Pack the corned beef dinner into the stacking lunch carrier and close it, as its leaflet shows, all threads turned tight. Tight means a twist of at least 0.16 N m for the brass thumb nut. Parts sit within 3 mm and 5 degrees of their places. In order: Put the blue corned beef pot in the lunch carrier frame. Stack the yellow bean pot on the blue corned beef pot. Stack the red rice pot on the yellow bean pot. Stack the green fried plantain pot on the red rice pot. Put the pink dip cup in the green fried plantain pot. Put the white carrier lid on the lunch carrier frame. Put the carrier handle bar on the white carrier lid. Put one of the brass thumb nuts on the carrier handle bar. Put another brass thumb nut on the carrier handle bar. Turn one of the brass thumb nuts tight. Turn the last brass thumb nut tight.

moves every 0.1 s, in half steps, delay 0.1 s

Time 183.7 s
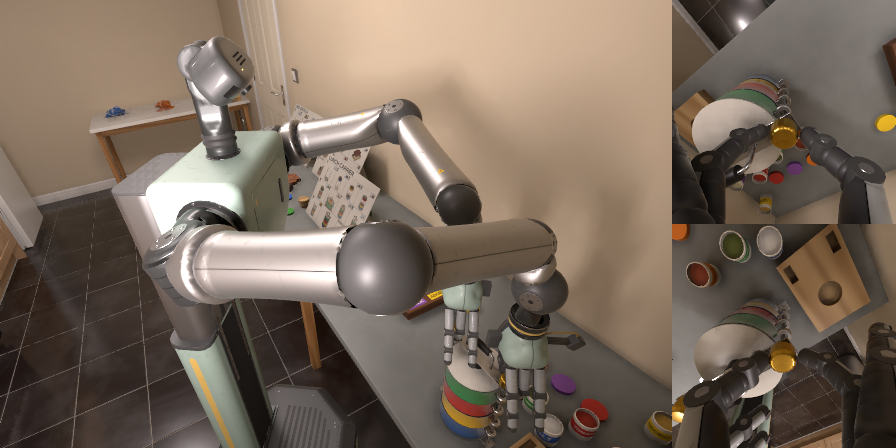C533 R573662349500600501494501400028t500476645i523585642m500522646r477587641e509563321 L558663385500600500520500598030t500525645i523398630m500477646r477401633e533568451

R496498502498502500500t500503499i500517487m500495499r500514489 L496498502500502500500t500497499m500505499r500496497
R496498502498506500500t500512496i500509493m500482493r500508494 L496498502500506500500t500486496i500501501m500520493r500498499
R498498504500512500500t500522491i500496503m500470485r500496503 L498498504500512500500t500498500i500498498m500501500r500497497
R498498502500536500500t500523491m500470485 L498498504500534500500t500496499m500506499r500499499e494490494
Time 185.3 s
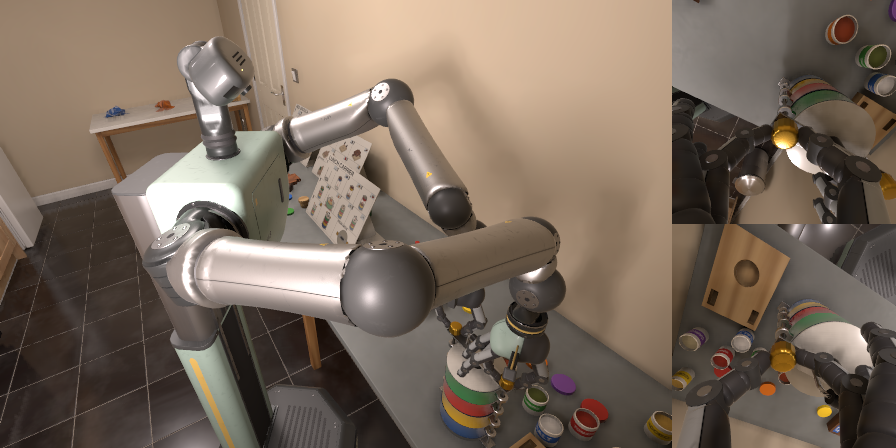C533 R573662350500600500415500552021t500479644i523578645m500517645r477579645e509568319 L558663385500600500577500437021t500521645i523414641m500482646r477415642e527556447

Rm500480492 Li500503501m500511496
Rt500513495m500481492 Lt500493498i500500499m500510497r500501500
R498498502500494500500t500507498m500490497 L498500502500496500500t500496499i500498499m500505498
R498498502500488500500t500501500m500499500 L498500502500490500500t500499500i500500501m500501500r500498499
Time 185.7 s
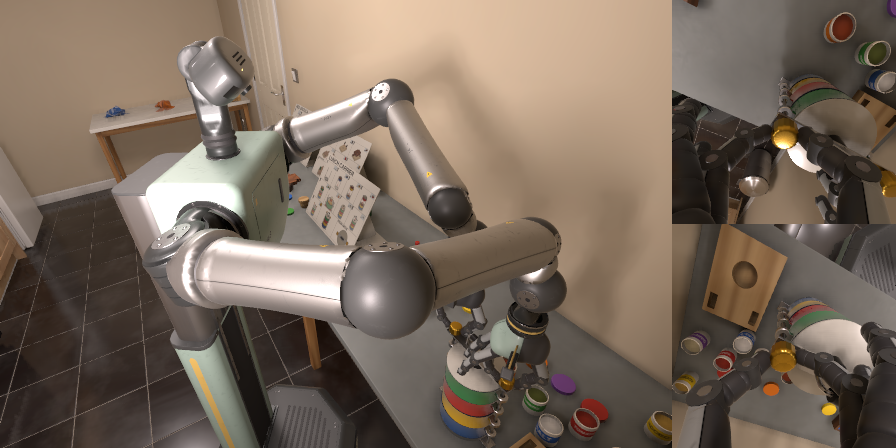C533 R573662350500600500414500552021t500479644i523578645m500518646r477578645e509569318 L558663385500600500578500437022t500522645i523416642m500482646r477418644e528556447

R496498502500464500500t500499500m500501500 L496498502498464500500t500501500m500499500
R496500502500428500500 L496498502498426500500i500500501
R498500502500404500500t500499500 L498500504500404502500t500501500
R498498502500394498500m500500499e503476518 L500500504500396502500t500501500m500499500
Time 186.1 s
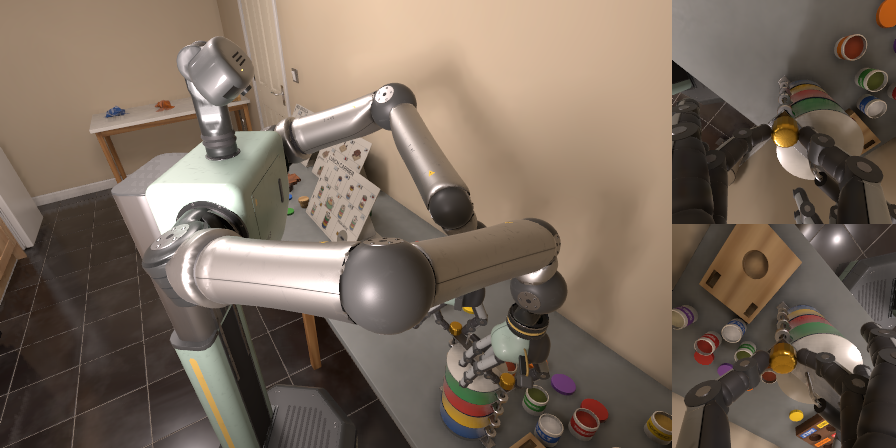C533 R573662349499600500400499506025t500477645i523578645m500520646r477578645e509566320 L558663385499600500598500480025t500523645i523415643m500480646r477417643e530561449

R498496504500396498500 L498498504500396500500t500502500m500498500
R498496504500396500500e503490512 L496498502500396500500
R498498502502396500500t500500499 L498498502500396500500t500500499i500497498m500498500r500495497
R498498500502394500500e504504504 L500498502502394502500t500500499i500489493r500488492e504520496
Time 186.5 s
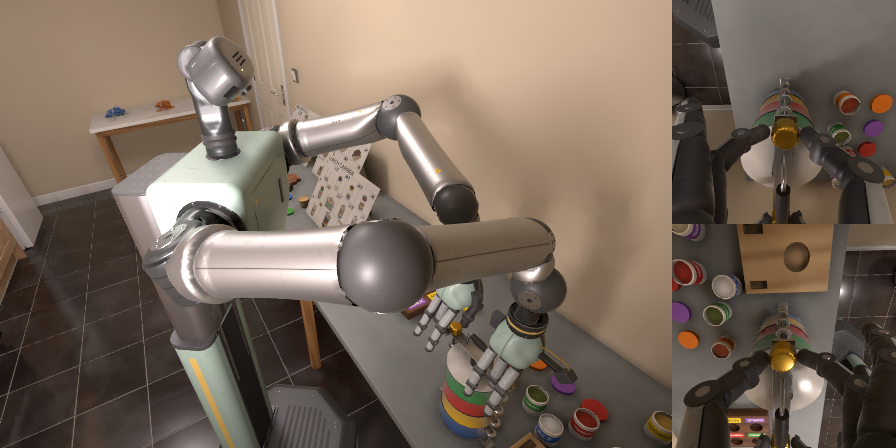C533 R573662350499600500426500433026t500477645i523578645m500520645r477578645e509562322 L558663385500600499583500556029t500525645i523417644m500478647r477416642e533567451

R498498500500396498500 L498500502500396502500t500499500i500483488r500487491e500508496
R498498502500396498500e504504504 L496498502500396500500t500500501r500488491e498500494
R498496504500420500500 L498498502500420500500i500491493r500491494
R496498502500462500500 L498498502500462500500i500496496e498502494
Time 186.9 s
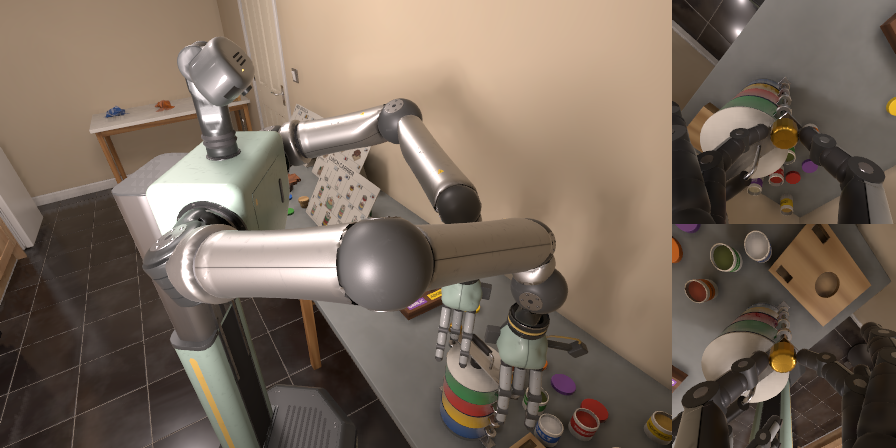C533 R573662349500600500489500401026t500476644i523578645m500520645r477578645e509562322 L558663385500600500524500597029t500524645i523402633m500477647r477402632e533568451

R498498502 L498500504500490500500i500496496r500496497
R498498502500500500500t500501500
R498498502
hold
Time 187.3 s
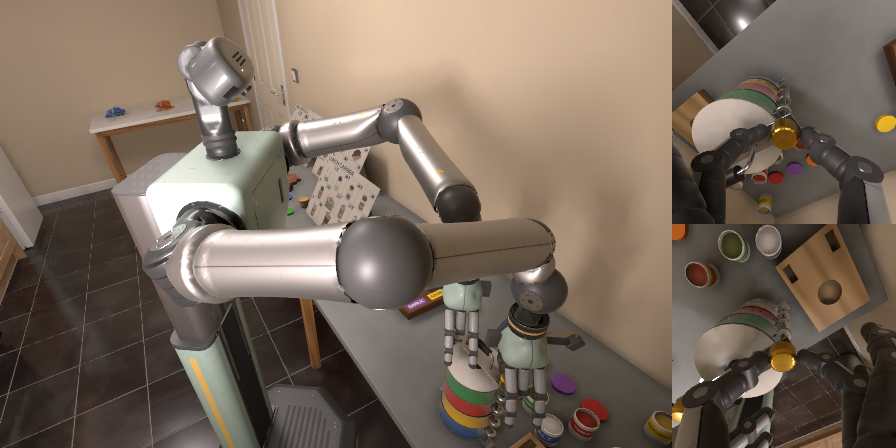C533 R573662349500600500493500400026t500476644i523578645m500520645r477578645e509562322 L558663385500600500520500598029t500524645i523398629m500477647r477397629e533568451

Rt500498501i500524484m500500501r500525484 L498498502500502500500t500496499m500503500
R498498502500502500500t500504499i500524485m500494499r500524485 Lm500505499
R498498502500506500500t500517494i500514491m500476490r500514491 L498498502500506500500t500488496i500503503m500517494r500502502
R498498502500510500500t500529487i500497503m500461478r500499501 L498498502500512500500t500481492i500506505m500527488r500505505
R498498502500534500500t500529486i500494505m500461476r500494505 L498498504500534500500t500484494i500506505m500521491r500507506
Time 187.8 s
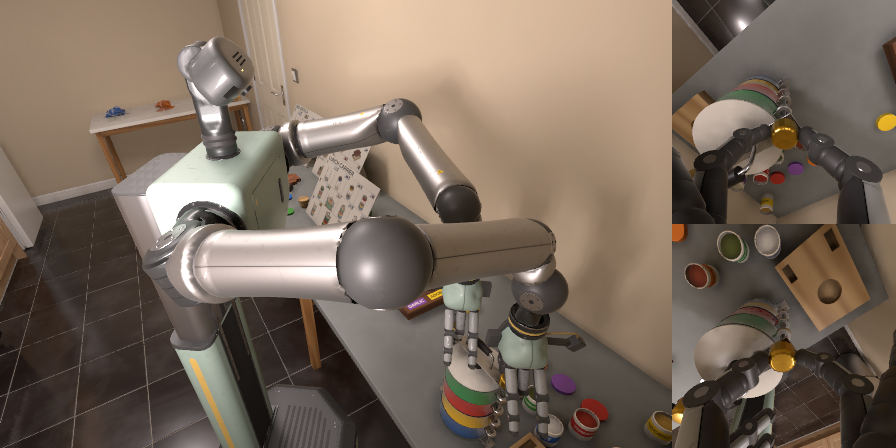C533 R573662349499600500490500401021t500478644i523599632m500517645r477598633e509562321 L558663385499600500524500597022t500521645i523399630m500482646r477398630e533567450

R498498502498572500500t500527488i500494505m500463479r500495504 L498496504498572500500i500506505r500507505
R498496502498596500500t500525489i500495504m500466481r500495503 L498496502498598498500i500506505m500520492r500506505
R498496502500604500500t500523491i500496503m500468484r500496503 L498498502500604498500i500507505r500507505e485470487
R498498502500604500500t500521492m500470485r500497502 L498498502500604500500i500507505r500507504
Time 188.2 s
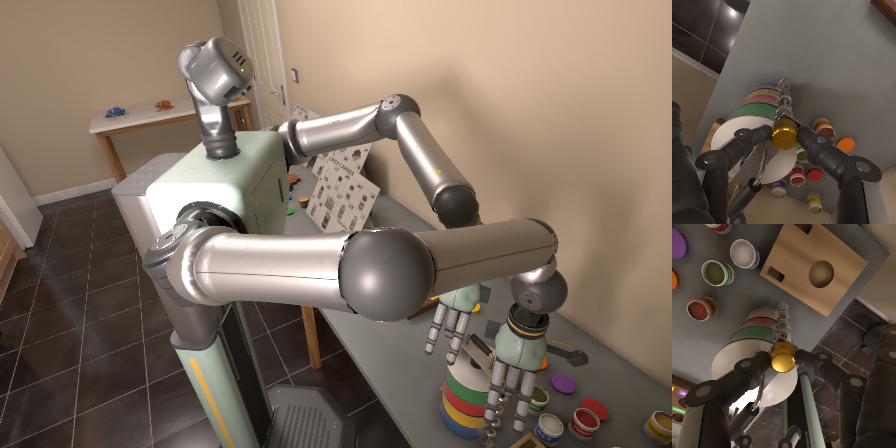C533 R573662350499600500447500415020t500479644i523592638m500517645r477592638e509565320 L558663385500600500565501576021t500521644i523405636m500482645r477406636e532564450

R498498502498606500500t500520492i500498501m500471486r500495503e504510502 L498498502500606500500i500507504m500519492r500505504
R498498502498606500500t500518493m500473487r500498501 L498498502500606498500t500486495i500506504r500505503
R498498502500604500500t500517493m500474488r500498501e504502506 L498498504500604498500i500505503m500519493r500506503e489484491
R498498502500606500500t500516494i500497502m500475489r500497502 L498498504500604500500i500504502r500503502e496496496
